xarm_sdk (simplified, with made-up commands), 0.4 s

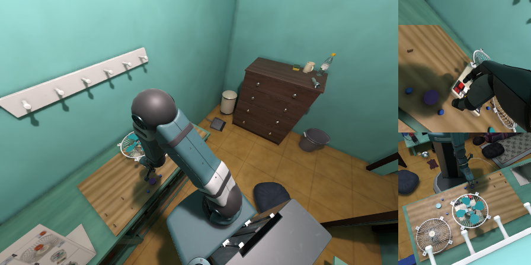R 458 193 917, 2 -1 -100, 90 43 2, 32, tips 15 14 124, 15 80 126, 6 44 74. Base. Camera 5 131 1666, 54 -35 -77, -54 -84 0
arm.set_servo_cartesian([458.4, 193.3, 916.8, 179.0, 1.1, 115.5])
arm.set_gripper_position(286)
arm.move_thumb(15.2, 14.3, 124.5)
arm.move_index(15.2, 79.6, 125.7)
arm.move_middle(6.1, 43.6, 73.9)
base.move(0.0, 0.0, 0.0)

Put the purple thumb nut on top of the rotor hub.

arm.set_servo_cartesian([420.5, 198.8, 850.5, 179.6, 0.1, 116.5])
arm.set_gripper_position(289)
arm.move_thumb(15.4, 14.1, 124.5)
arm.move_index(15.2, 79.7, 125.7)
arm.move_middle(5.9, 43.5, 74.3)
